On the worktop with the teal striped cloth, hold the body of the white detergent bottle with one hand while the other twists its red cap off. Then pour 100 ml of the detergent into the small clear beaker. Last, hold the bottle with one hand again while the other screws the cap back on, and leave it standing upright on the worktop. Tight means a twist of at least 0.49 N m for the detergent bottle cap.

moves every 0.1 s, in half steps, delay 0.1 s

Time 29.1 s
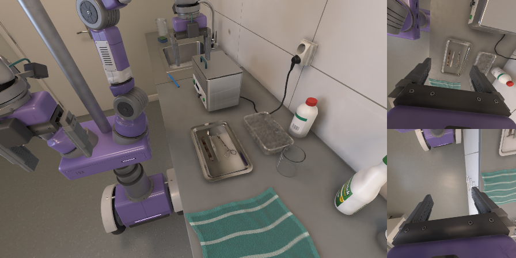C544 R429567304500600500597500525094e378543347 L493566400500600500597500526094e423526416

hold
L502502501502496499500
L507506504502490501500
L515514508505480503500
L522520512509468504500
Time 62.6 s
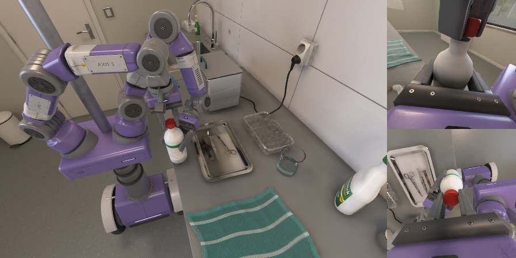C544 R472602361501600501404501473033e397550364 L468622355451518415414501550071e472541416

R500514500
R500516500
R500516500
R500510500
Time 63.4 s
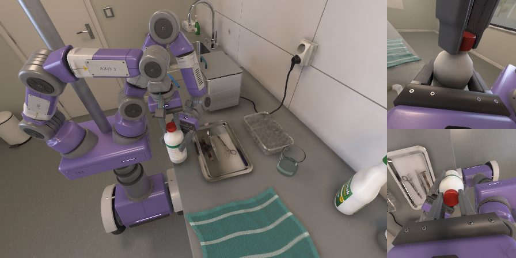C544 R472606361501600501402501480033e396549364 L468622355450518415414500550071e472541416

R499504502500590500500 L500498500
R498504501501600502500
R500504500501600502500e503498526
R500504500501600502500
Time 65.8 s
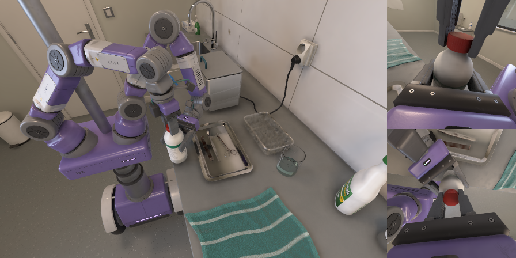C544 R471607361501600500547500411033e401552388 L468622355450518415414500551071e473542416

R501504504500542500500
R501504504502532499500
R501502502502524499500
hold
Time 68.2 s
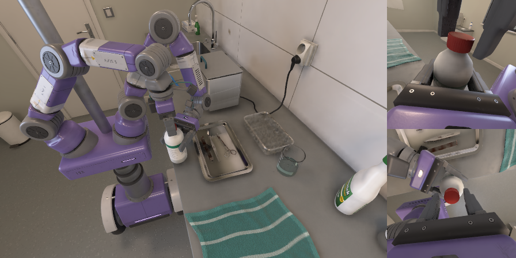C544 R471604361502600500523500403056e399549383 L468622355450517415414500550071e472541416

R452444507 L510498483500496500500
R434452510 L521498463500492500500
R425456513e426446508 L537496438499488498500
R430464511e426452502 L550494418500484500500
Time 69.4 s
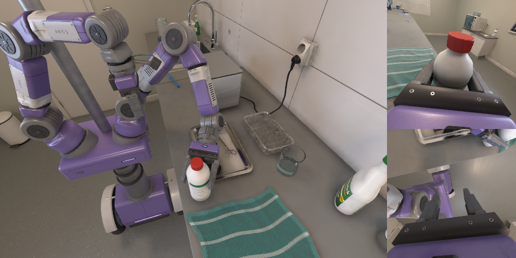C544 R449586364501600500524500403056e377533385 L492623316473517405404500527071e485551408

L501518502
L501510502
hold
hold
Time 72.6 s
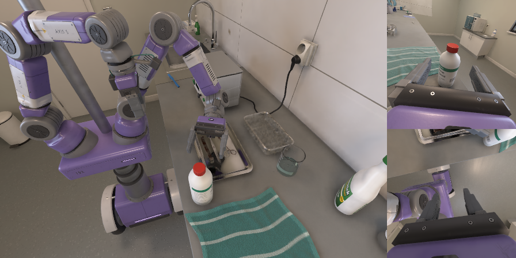C544 R449586364501600500524500403056e377533385 L498613338474518405404500527094e474542413

hold
hold
hold
hold
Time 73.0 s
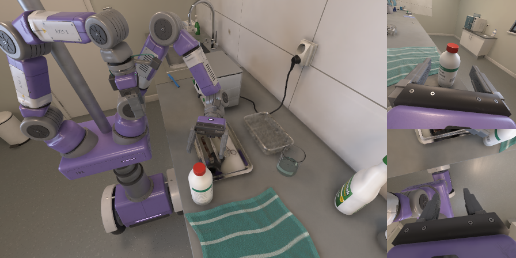C544 R449586364501600500524500403056e377533385 L498613338474518405404500527094e474542413

hold
hold
hold
hold
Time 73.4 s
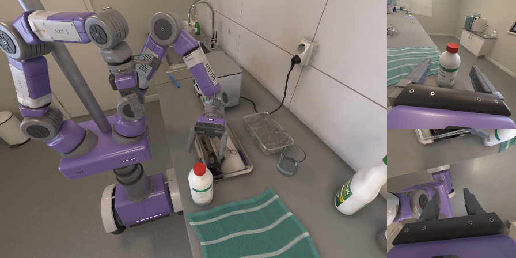C544 R449586364501600500524500403056e377533385 L498613338474518405404500527094e474542413

done
